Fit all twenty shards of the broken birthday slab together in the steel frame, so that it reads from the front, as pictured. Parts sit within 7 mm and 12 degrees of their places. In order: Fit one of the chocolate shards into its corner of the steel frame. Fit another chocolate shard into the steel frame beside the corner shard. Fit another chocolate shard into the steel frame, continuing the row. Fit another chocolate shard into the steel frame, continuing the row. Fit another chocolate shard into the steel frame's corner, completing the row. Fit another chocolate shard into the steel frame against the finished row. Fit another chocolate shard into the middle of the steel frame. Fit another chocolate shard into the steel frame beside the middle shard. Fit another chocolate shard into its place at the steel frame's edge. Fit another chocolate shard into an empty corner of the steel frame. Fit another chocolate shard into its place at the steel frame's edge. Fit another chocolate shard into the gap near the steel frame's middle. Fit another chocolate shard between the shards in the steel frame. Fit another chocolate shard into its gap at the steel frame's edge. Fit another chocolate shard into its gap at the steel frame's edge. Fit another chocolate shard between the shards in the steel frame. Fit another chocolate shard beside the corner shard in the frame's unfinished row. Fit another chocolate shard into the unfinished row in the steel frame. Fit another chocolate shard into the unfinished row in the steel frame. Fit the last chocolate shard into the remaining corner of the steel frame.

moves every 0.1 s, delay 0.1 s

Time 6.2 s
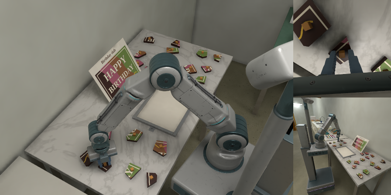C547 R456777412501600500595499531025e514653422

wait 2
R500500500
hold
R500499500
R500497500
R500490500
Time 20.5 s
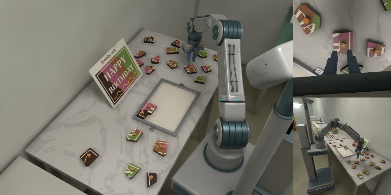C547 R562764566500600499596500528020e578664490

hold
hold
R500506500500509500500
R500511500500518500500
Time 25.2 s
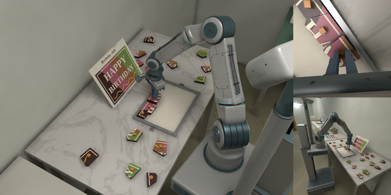C547 R510771505500600499451501587013e564650475

hold
R500502501
R501505501
R501509501
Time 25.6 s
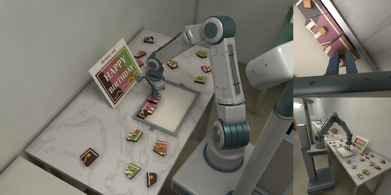C547 R510772506500600499451501587013e564651476

R500510500
R499509499
R499507499
hold
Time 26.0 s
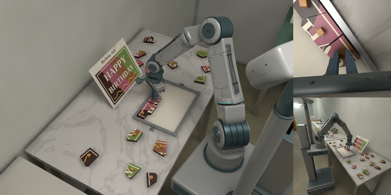C547 R510776506500600499451501587013e563652477

hold
hold
R500500500500500500507
hold
hold
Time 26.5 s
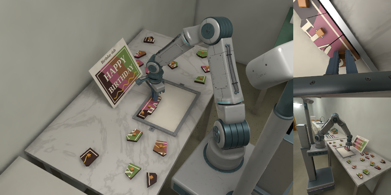C547 R510776506500600499451501587020e563653477

hold
R500496500
R500487500
R497479493500503500500
R491474480500506500500
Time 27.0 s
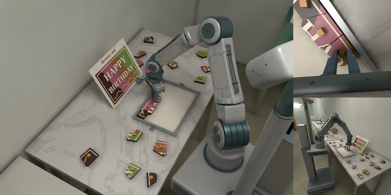C547 R510773506500600499451501587020e564650475

R485477464500510500500
R479483451500514500500
R476492443500517499500
R474497440500518499500
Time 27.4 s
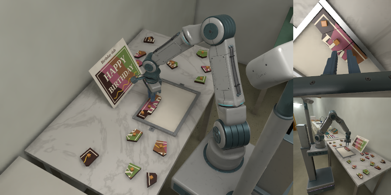C547 R503765490500600500466500594020e558643463

R475500440500519500500
R475501440500519500500
R476502443500517500500e479497479
R478503448499514500500
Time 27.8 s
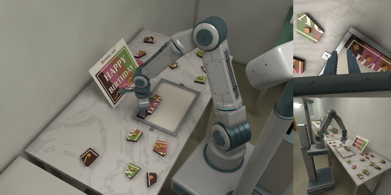C547 R493765466501600500491500600020e548640452

R483506459499510501500
R488508471499506500500
R493508484500503500500
R497505494
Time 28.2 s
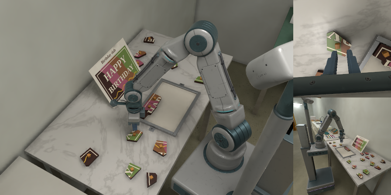C547 R486767451501600500504500600020e542641448

hold
hold
hold
R500508500500504500500
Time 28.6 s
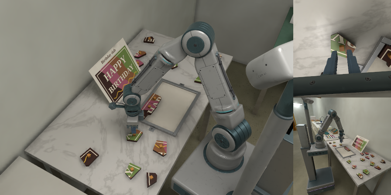C547 R486768451501600500504500600020e542641448

R501517500499506500500
R500522500499505500500
R500520501500503500500
R500512500
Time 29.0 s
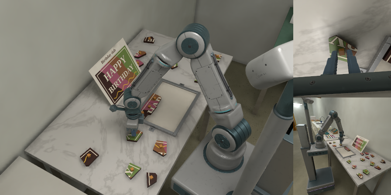C547 R486775451501600499511501599020e536645450

hold
R500500500
hold
hold
R500500500500500500492
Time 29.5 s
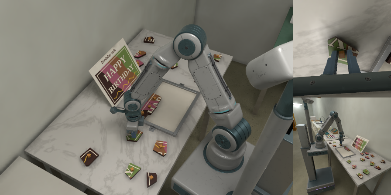C547 R486776450501600500511500599020e535645450

hold
hold
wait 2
R500499500
R500494500500501500500
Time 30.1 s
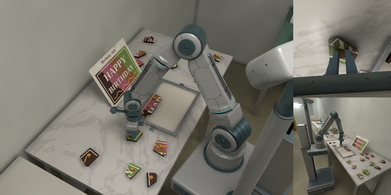C547 R486776450501600500511500599013e535645450

R500486501500502500500
R503478506500509500500
R507474515500519500500
R512476525500529500500
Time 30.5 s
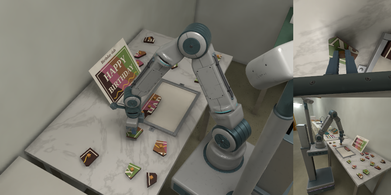C547 R487769453501600500524500597013e541641448

R515482533500536500500
R516490535500540500500
R515495534500541500500
R514498532500541500500
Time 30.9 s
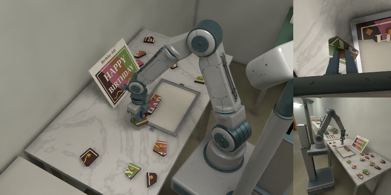C547 R493764466500600500571500571013e547638446

R514499531500541500500
R513500530500541500500
R513500530500541500500
R513500529500541500500
